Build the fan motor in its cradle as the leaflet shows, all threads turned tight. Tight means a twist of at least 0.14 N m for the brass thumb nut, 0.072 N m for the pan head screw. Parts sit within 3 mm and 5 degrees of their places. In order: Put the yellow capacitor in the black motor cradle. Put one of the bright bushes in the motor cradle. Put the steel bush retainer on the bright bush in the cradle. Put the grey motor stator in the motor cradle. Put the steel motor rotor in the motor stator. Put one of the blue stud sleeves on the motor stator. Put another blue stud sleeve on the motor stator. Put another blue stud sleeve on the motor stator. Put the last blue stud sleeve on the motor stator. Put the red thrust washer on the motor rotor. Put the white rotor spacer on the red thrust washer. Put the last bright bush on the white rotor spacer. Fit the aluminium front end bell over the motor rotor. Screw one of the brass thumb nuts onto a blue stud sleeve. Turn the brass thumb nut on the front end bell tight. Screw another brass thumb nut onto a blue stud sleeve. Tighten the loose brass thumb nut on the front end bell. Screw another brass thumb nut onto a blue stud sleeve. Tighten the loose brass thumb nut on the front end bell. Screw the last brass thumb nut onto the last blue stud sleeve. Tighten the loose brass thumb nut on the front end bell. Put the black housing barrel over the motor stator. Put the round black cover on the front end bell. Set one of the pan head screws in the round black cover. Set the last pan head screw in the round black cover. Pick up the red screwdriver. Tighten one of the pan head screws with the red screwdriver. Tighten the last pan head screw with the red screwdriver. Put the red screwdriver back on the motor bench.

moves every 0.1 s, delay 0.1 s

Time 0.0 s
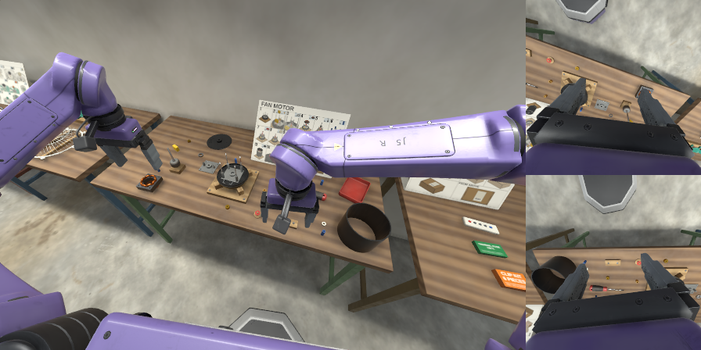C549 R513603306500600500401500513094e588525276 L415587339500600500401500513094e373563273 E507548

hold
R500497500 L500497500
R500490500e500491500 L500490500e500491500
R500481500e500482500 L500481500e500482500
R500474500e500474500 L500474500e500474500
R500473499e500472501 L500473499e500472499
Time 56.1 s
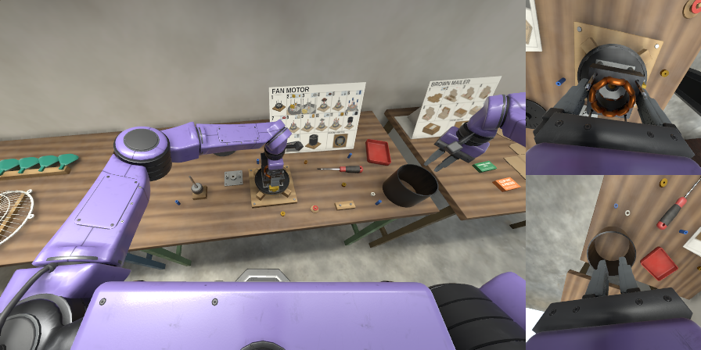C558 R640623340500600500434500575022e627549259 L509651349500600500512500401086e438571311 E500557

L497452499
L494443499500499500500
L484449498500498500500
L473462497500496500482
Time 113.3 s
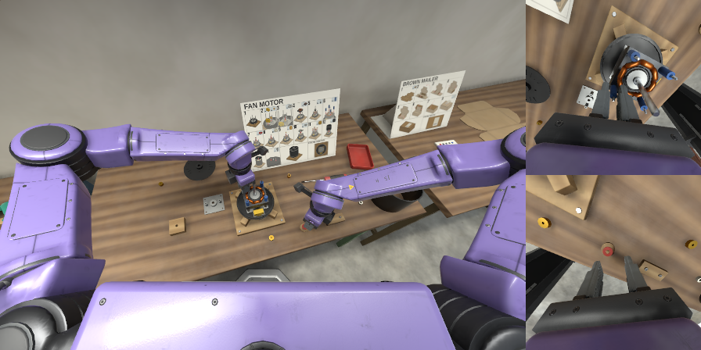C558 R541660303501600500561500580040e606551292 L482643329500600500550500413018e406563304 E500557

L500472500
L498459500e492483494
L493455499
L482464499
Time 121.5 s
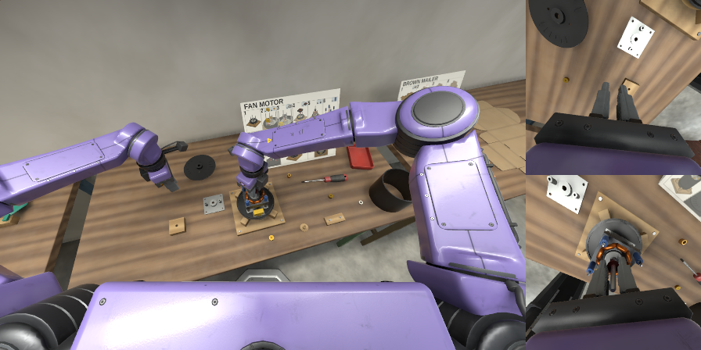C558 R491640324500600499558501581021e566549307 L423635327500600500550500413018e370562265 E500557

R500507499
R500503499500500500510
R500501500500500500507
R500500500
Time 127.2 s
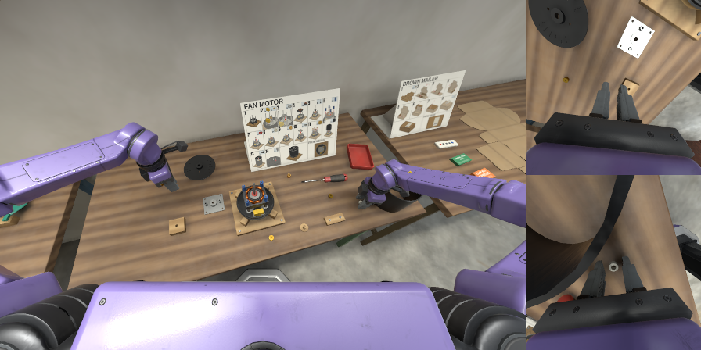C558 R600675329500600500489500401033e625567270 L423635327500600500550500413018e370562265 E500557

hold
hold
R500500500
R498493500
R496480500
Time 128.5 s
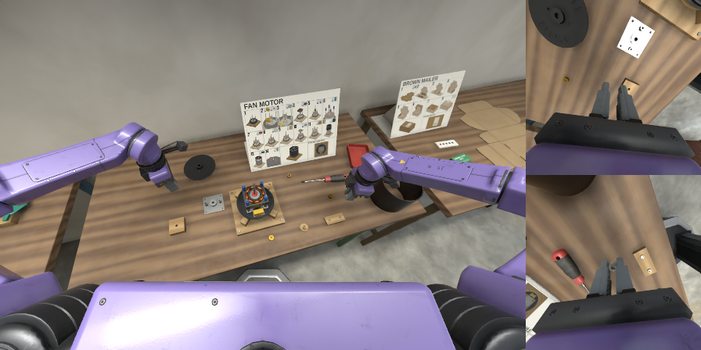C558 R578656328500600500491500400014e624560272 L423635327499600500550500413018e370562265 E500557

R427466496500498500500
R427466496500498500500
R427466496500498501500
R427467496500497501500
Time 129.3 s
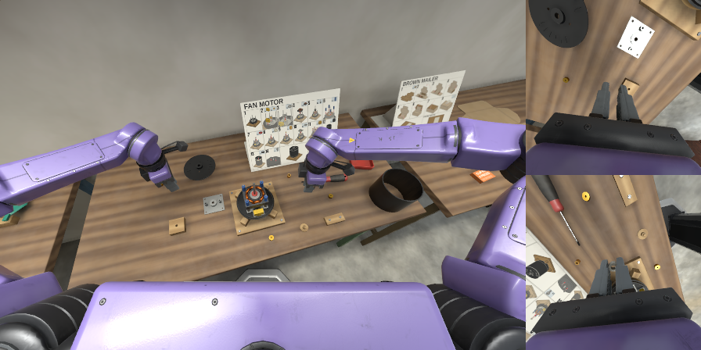C558 R534636326501600500495500400014e603548292 L423635327499600500550500413018e370562265 E500557

R427466496500497501500
R428466496
R430468495500498500500
R435471495500498500500
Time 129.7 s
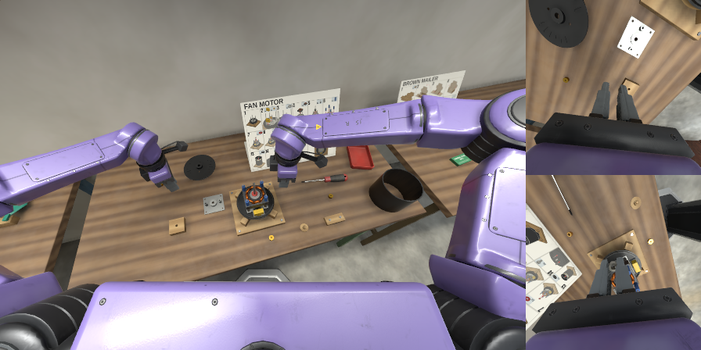C558 R513626325501600500497500400014e588544300 L423635327499600500550500413018e370562265 E500557

R446482496
R460497497
R475508498500499501500
hold
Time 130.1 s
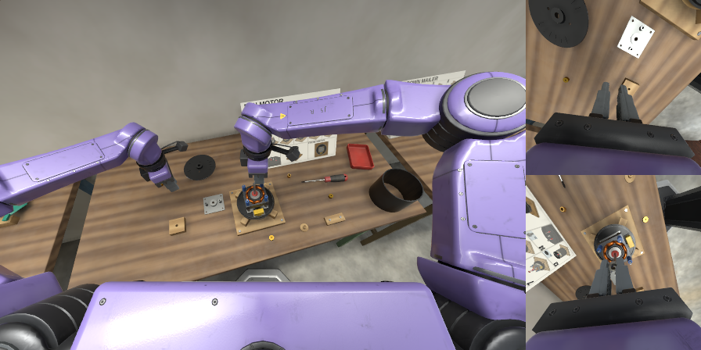C558 R495619324501600500499500400014e573542304 L423635327500600500550500413018e370562265 E500557

R495506500
hold
hold
hold
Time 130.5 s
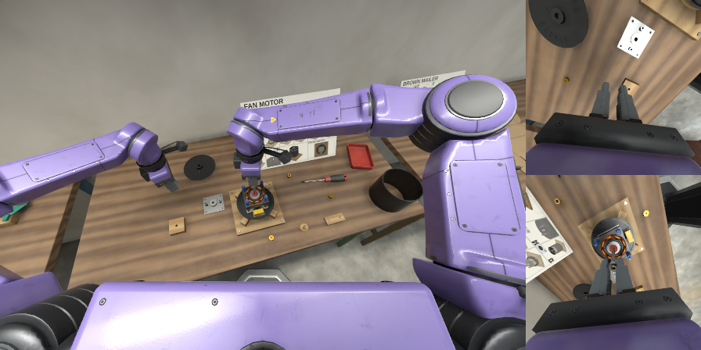C558 R491621324500600500500500400014e569543305 L423635327500600500550500413018e369562265 E500557

hold
hold
R502502500
R502504500
R502506500
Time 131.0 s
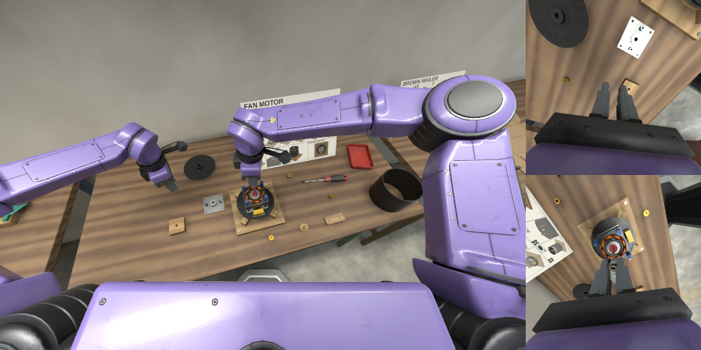C558 R491622324500600500500500400014e570543305 L423635327500600500550500413018e370562265 E500557

R501507500
R500507500
R500507500
R500506500
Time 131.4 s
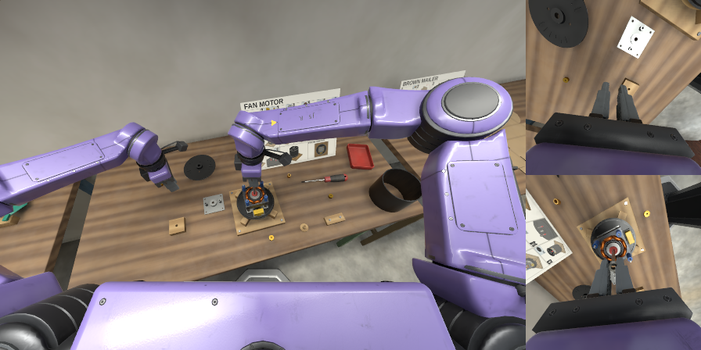C558 R492624324500600500500500400014e570544305 L423635327500600500550500413018e370562265 E500557

R500506500
hold
hold
hold
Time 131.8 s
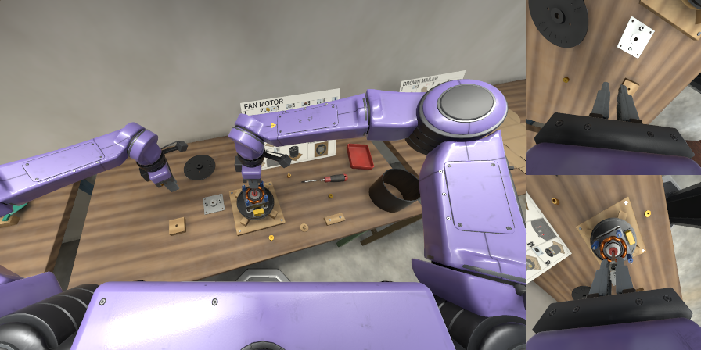C558 R492625324500600500500500400014e569545306 L423635327500600500550500413018e370562265 E500557

hold
R501510500
R501521500
R501532500
R500537500
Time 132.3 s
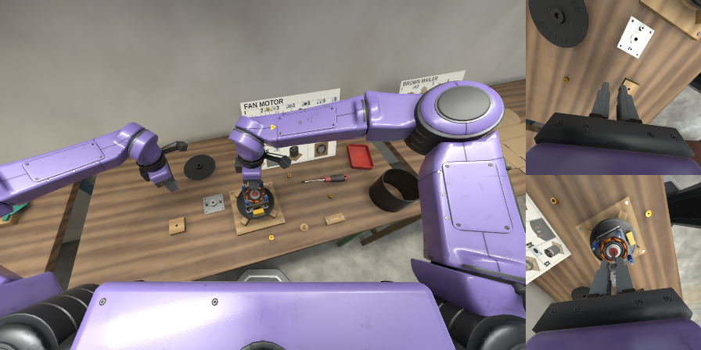C558 R492627324500600500500500400014e569546306 L423635327500600500550500413018e370562265 E500557

R500537500
R500533500
R500524499
R500515500
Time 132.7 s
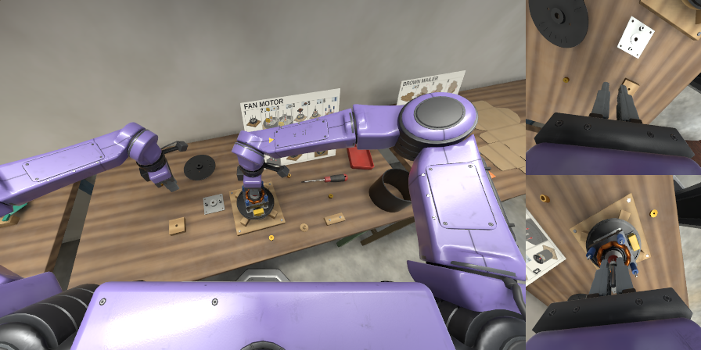C558 R492638324501600500500500400014e568552308 L423635327500600500550500413018e370562265 E500557

hold
R500503500500500500510
R500501500500500500508
R500498500
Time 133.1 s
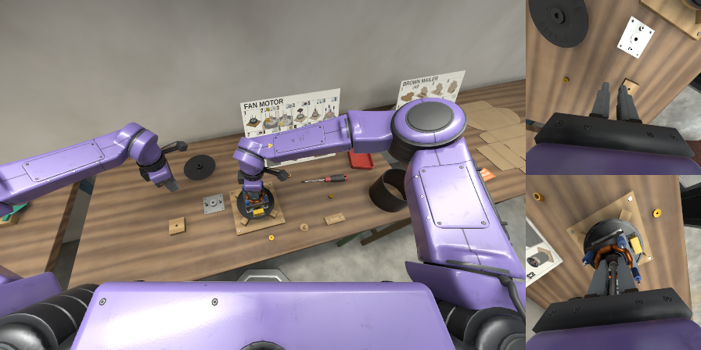C558 R492642324500600500500500400024e567554309 L423635327500600500550500413018e370562265 E500557

R500486500
R500471500
R501453500
R502443500499499500500
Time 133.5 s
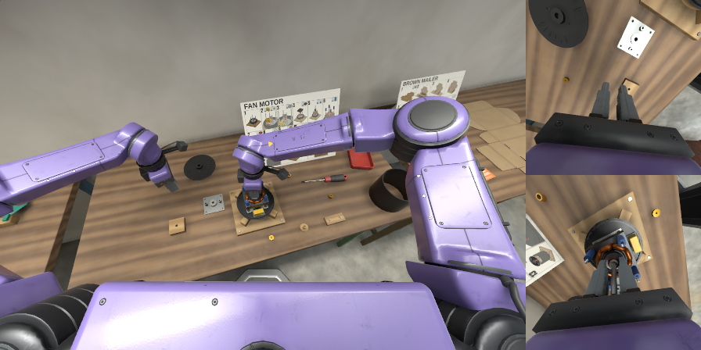C558 R492639324500600500500500400022e568553308 L423635327500600500550500413018e370562264 E500557

R506445505500493500500
R511456511499486500512
R519481519500476500500
R525504526500469500500
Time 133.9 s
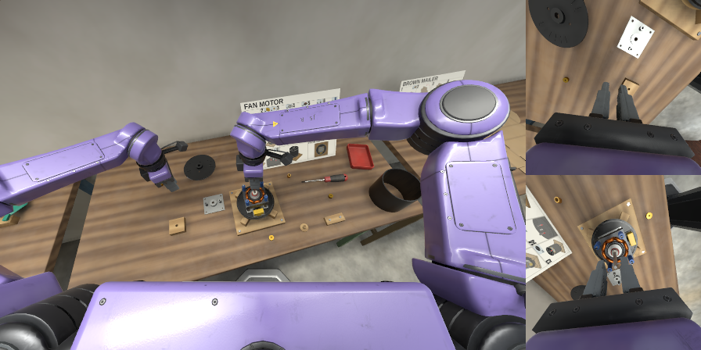C558 R493623325500600500505500400034e571545306 L423635327500600500550500413018e370562265 E500557

R530523530500463500500
R532533532500461500500
R532537533500459500500
R533538533500459500500
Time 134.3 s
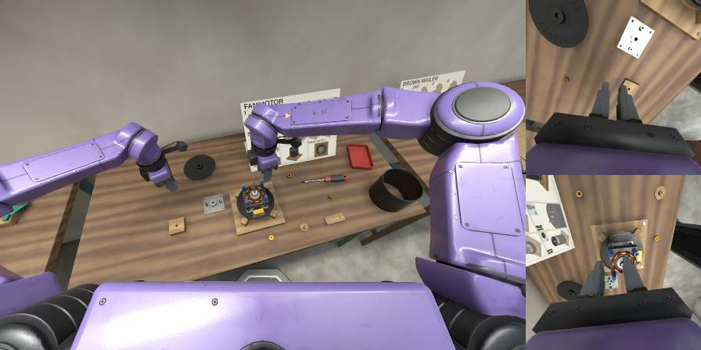C558 R501626334500600500539500408034e576546305 L423635327500600500550500413018e370562265 E500557

R532538533500459500500
R533538533500459500500
R533538532500459500500
R532538532500459500500
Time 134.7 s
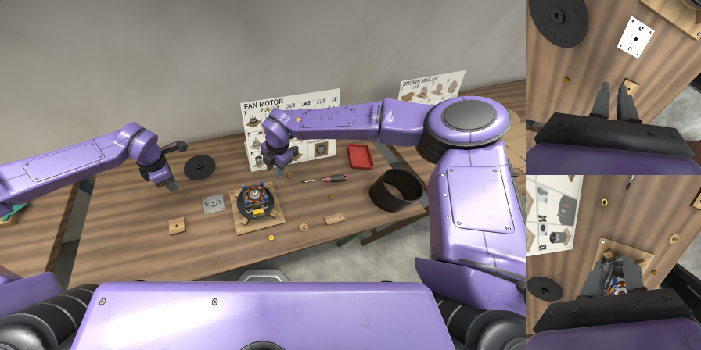C558 R511638344500600499574500432034e579553306 L423635327500600500550500413018e370562265 E500557

R533538532501459500500
R532538533501460500500
R531543531501462500500
R527547528500465500500
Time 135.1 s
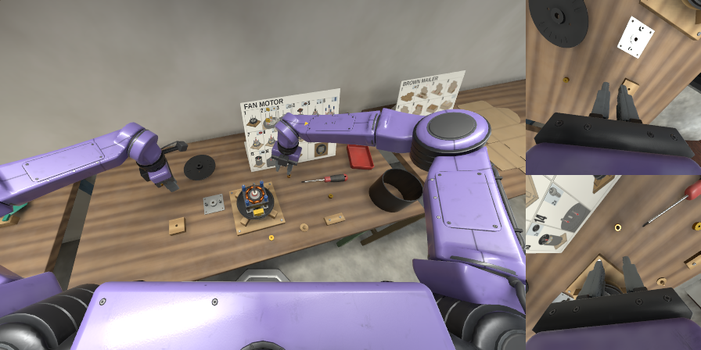C558 R521650354500600499595500470034e580559307 L423635327500600500550500413018e370562265 E500557

R520548520500474500500
R513544512500483500500
R506530505
R502517502
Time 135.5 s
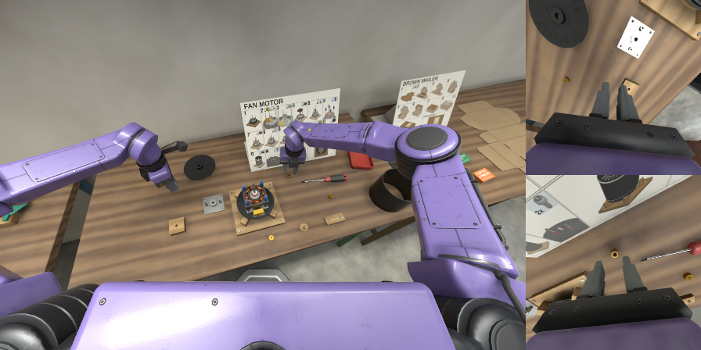C558 R528664361500600499600500500034e578569308 L423635327500600500550500413018e369562264 E500557

hold
R500502500501500500500
hold
hold
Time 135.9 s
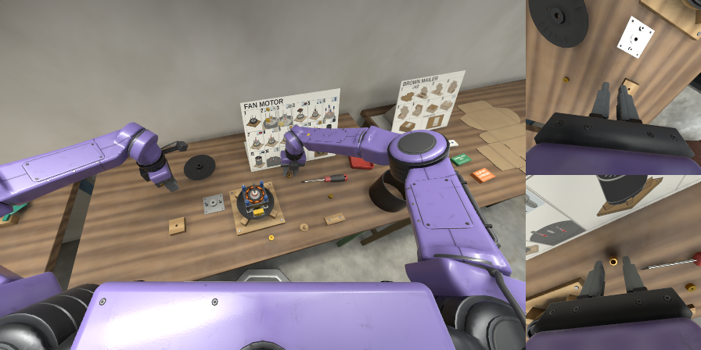C558 R528668362500600500600500503034e577572308 L423635327500600500550500413018e370562265 E500557

hold
R500506500
R500513500
R500515500
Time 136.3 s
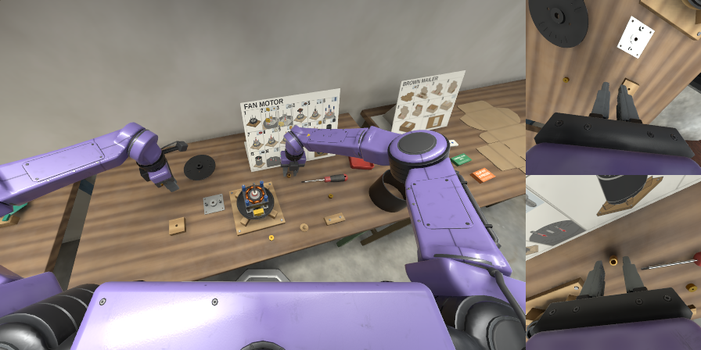C558 R528669362500600500600500503034e578572308 L423635327500600500550500413018e370562265 E500557

R500513500
R500508500
hold
hold
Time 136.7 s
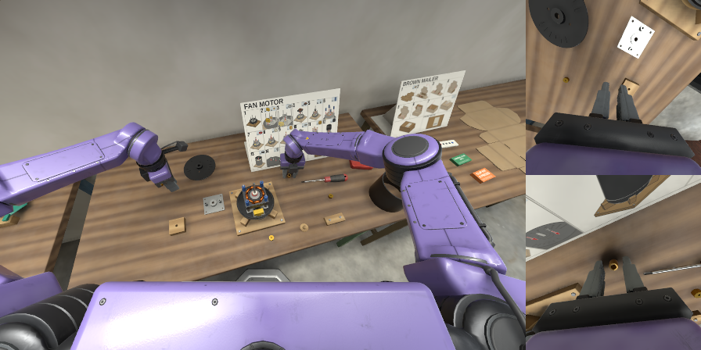C558 R528672362500600500600500503034e576574308 L423635327500600500550500413018e370562265 E500557

hold
hold
R500500500
hold
hold
R500500500500500500466
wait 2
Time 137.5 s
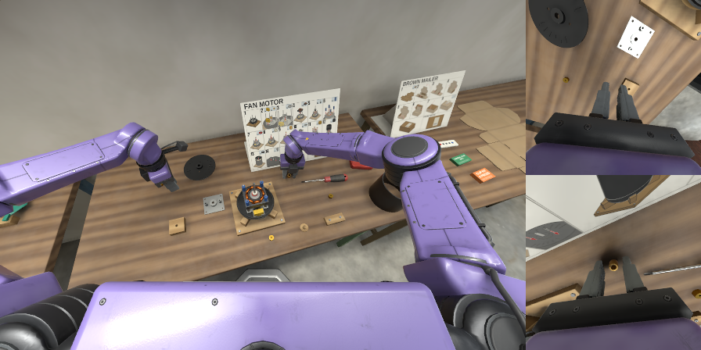C558 R528673362500600500600500503023e576575308 L423635327500600500550500413018e370562265 E500557

hold
R499492499
R498477498
R493460492
R484446484500499500500
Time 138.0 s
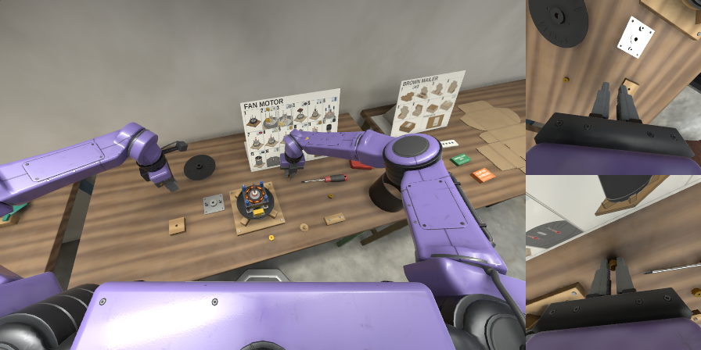C558 R528671361500600500600500503015e577573308 L423635327500600500550500413018e370562264 E500557

R474441474500498500500
R467440466
R462441461500498500500e499458495
R461442459499498500500e495460495
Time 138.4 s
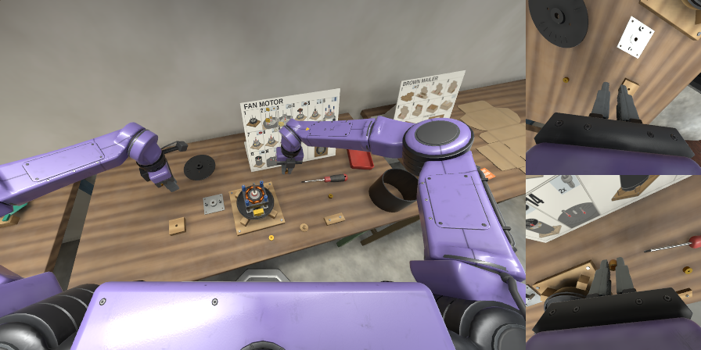C558 R522654356500600501600500504015e580562307 L423635327500600500550500413018e369562265 E500557

R460443458499498500500
R460443457499498500500
R459444457499498500500
R459443458500498500500
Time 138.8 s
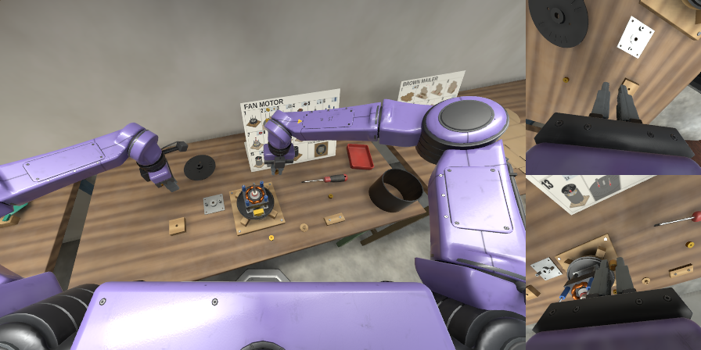C558 R510637343500600501600500506015e578551306 L423635327500600500550500413018e370562265 E500557

R461446459499498500500
R464451462500498500500
R470467467499498500500
R478490476
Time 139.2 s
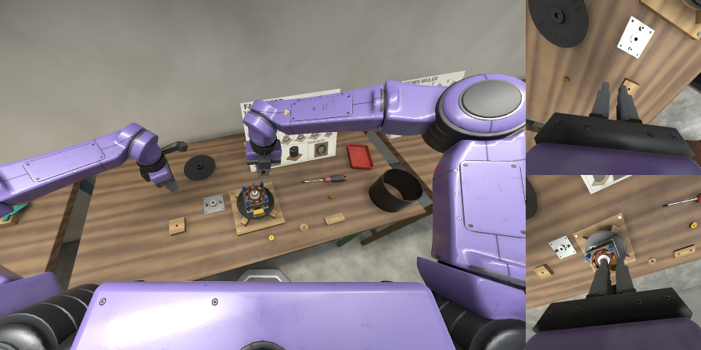C558 R498621331500600501600500508015e574541304 L423635327500600500550500413018e370562265 E500557

R486506485
R493510492
R497507497
hold
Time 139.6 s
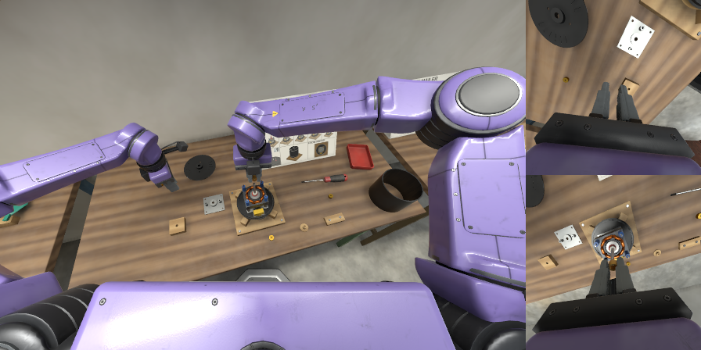C558 R492619325500600500600500510015e570540304 L423635327500600500550500413018e370562265 E500557

hold
hold
hold
R500500500
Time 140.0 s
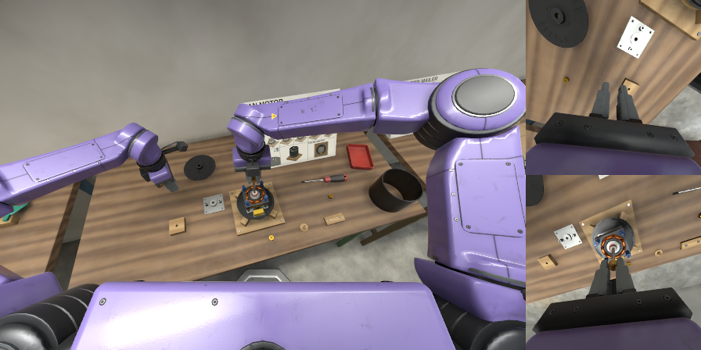C558 R492620324500600500600500510015e570541304 L423635327500600500550500413018e370562265 E500557

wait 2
R500504500
R499508500
R499510500501499500500
R500509500
R500507500
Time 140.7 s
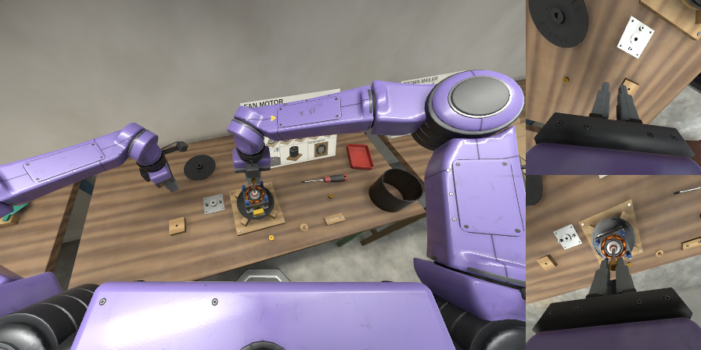C558 R491621324500600500600500510015e569541304 L423635327500600500550500413018e370562265 E500557

R500506500
R500504500
hold
hold
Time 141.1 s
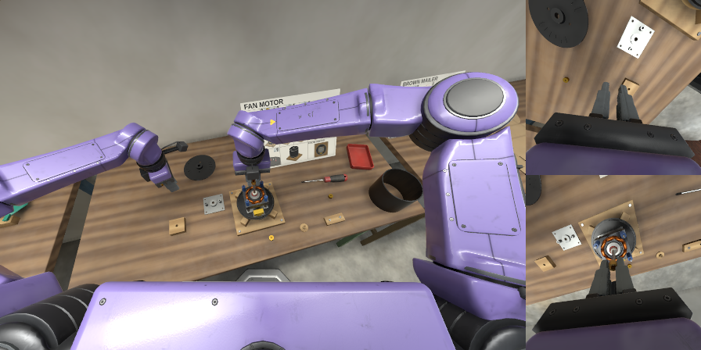C558 R491623324500600501599500511015e569542305 L423635327500600500550500413018e370562265 E500557

hold
hold
R500509499 L508508500500503500518
R500519499 L517517501500505500529e506504515
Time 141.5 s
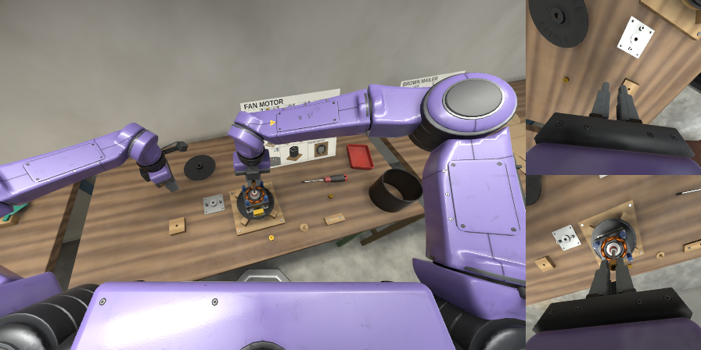C558 R491624324500600501599500511015e569542305 L423635327500600500549500413022e370562265 E500557

R500528500 L529529502500509500500
R500533501 L539538503500512500500
R500532501 L545544503500514499500
R501530500 L547546502500514499500
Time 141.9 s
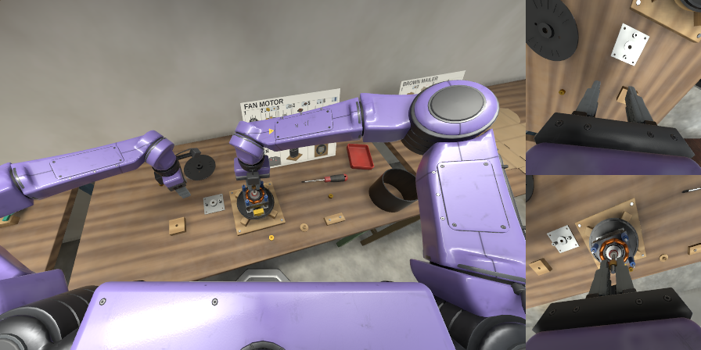C558 R491631324500600501599500510015e568546306 L431644328499600500541500409047e373563271 E500557

R500521499500500501500 L545547501500513499500
R500513499 L540546501500512499500
L529543500501509499500
R500503500500500500510 L518537500
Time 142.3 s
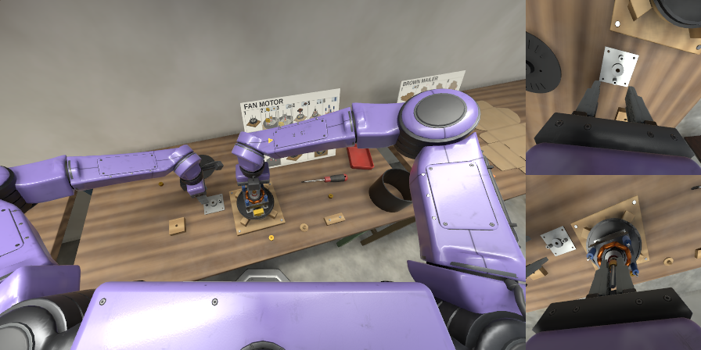C558 R491638324500600500599500510015e567550307 L444658328500600499528499404047e381567284 E500557

R500501500500500500507 L508525499
L503514499
hold
hold
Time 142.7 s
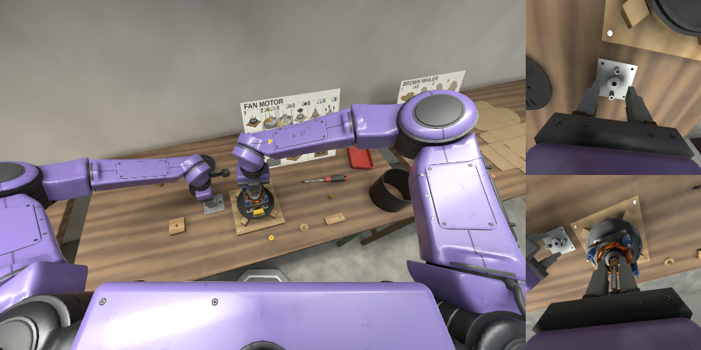C558 R491638324500600500599500510022e567550308 L447666328500600500525500403047e385571289 E500557

hold
R500497500
R500484500
R500468500
R502454500
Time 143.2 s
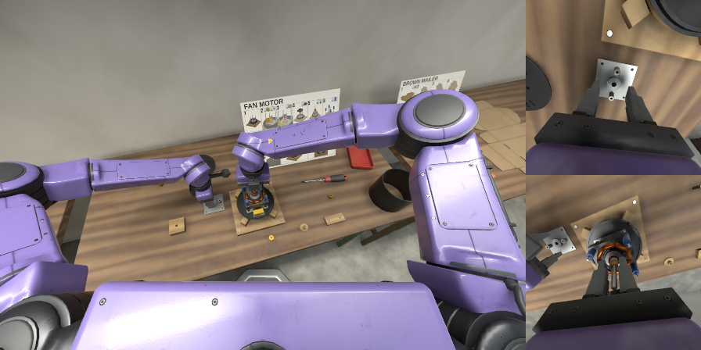C558 R491638324499600500599501510022e567550307 L447666328500600500525500403047e385571289 E500557

R505448499
R517457499
R532472498
R550491498e544489485
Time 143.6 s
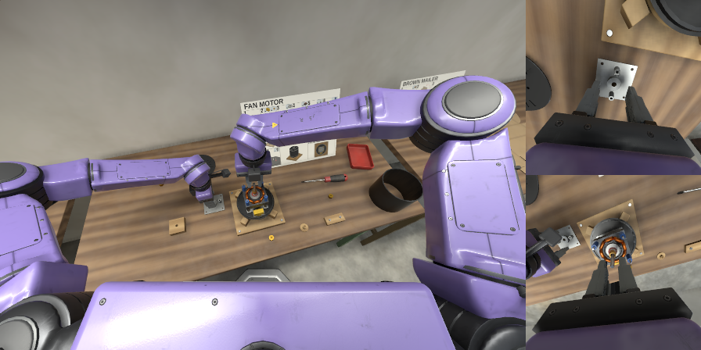C558 R493623324499600501599501510022e571543305 L447666328500600500525500403047e385571289 E500557

R564503497e554494481
R573511496
R578514495
R579515495
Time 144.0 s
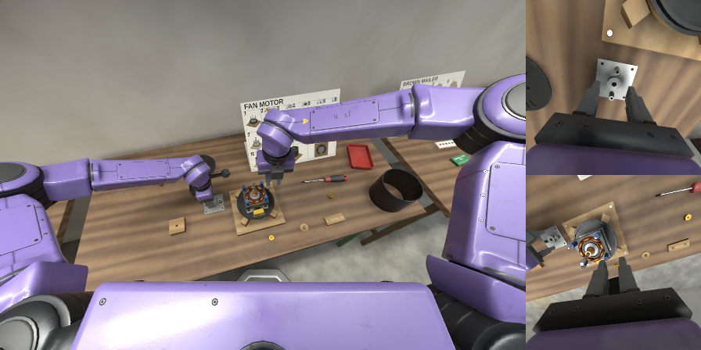C558 R509622323499600501599501510022e586540299 L447666328501600500525500403047e385571289 E500557

R579515495
R579515495
R579515495
R580515495
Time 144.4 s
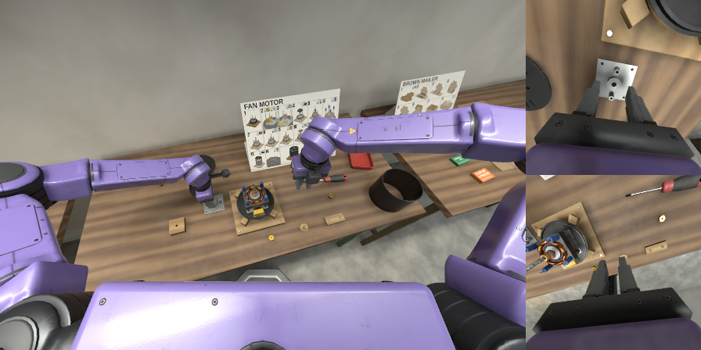C558 R533627322499600501599501510022e605543288 L447666328501600500525500403047e385571289 E500557

R580515495
R580515496500500498500
R578516495
R569514496
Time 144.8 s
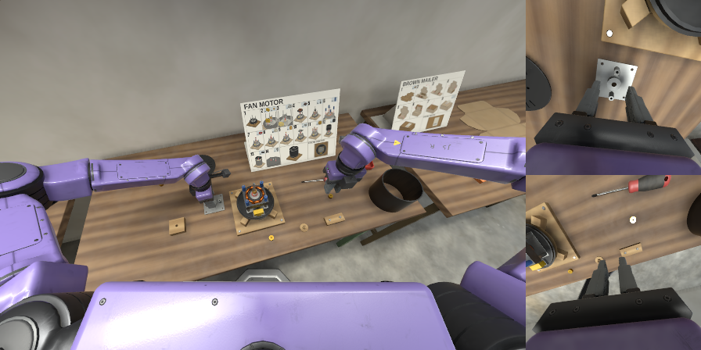C558 R557631321498600501599501510022e621548272 L447666328500600500525500403047e385571289 E500557

R557512496499500499500
R538508497
hold
hold
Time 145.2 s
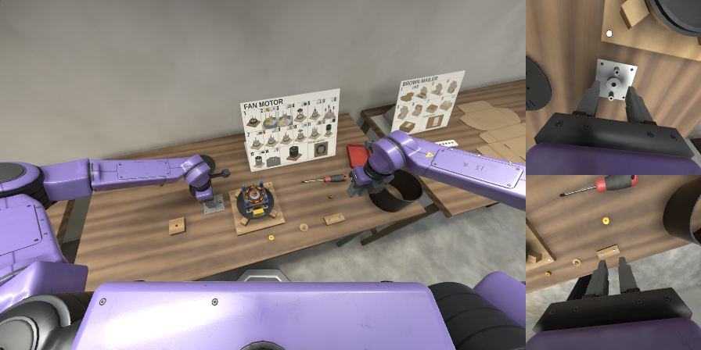C558 R576635320499600501599501510022e629556258 L447666328500600500525500403047e384571289 E500557

hold
hold
R501500500
hold
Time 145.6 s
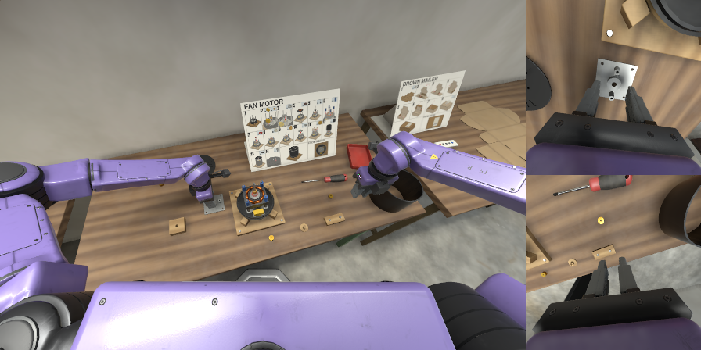C558 R578635320500600500599500510022e629557257 L447666328500600500525500403047e385571289 E500557

hold
L501507500
R500500500 L501514500499501500500
L501519499
L501519500499501501500e505513504
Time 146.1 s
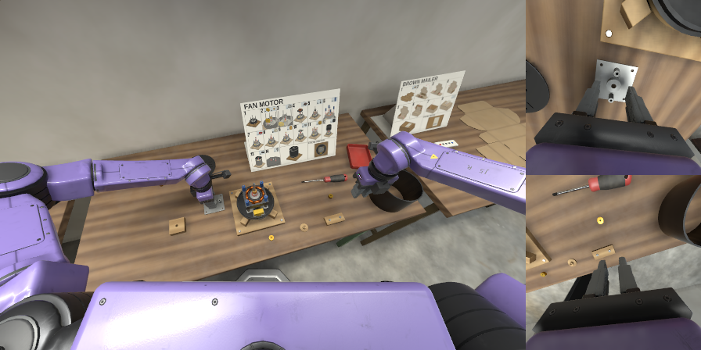C558 R578635320500600500599500510022e629557257 L448668328500600500525500403047e385572289 E500557

L501516499e504511503
L500512500
L500508499
L500504500
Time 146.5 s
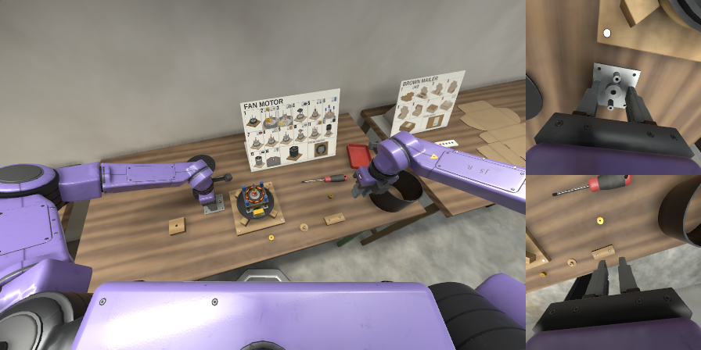C558 R578635320500600500599500510022e629557257 L448673328500600499524499403047e387575290 E500557

hold
hold
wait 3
L500500500500500500460
L500500500500500500460
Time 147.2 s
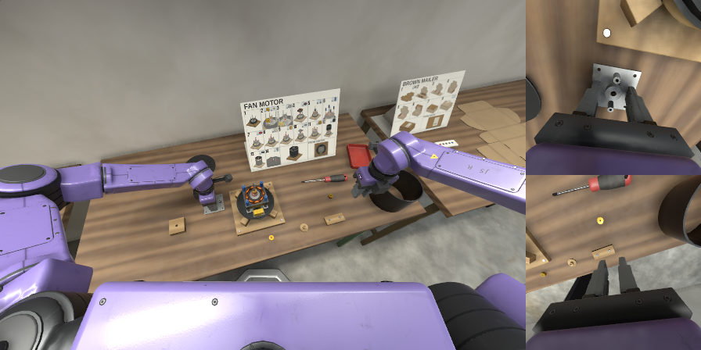C558 R578635320500600500599500510022e629557257 L448674328500600499524499403047e387575291 E500557

L500500500500500500460
L500500500500500500490
L501492500500500500490
L502477499500500500490
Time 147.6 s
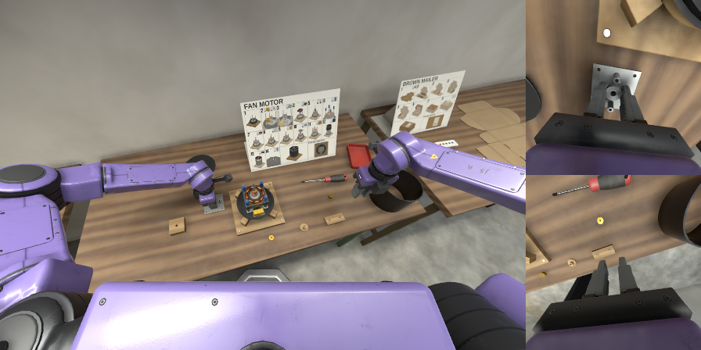C558 R578635320500600500599500510022e629557257 L448674328500600499524500403028e387575291 E500557

L507459499
L515444499
L524434498
L530430497500500500500
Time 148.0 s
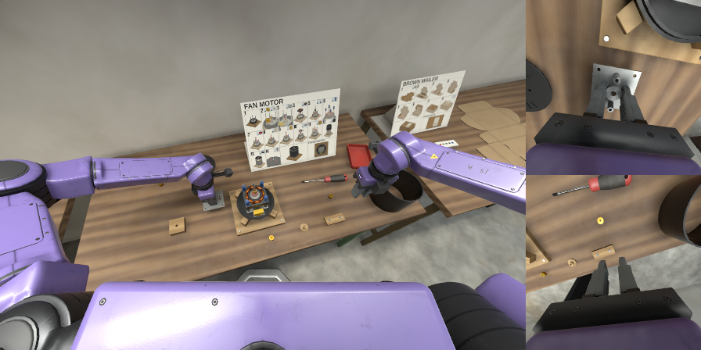C558 R578635320500600500599500510022e630557257 L450662328500600500524500403028e386571290 E500557

L534428497
L535429496
L538431496
L543434496500499500500
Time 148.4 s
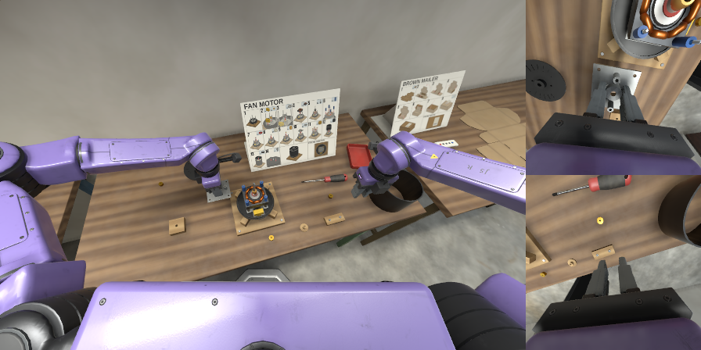C558 R578635320500600500599500510022e629557257 L460640327500600500524500403028e388561291 E500557

L550440495e530475518
L557446495e538479522
L560455494
L559466495500499499500
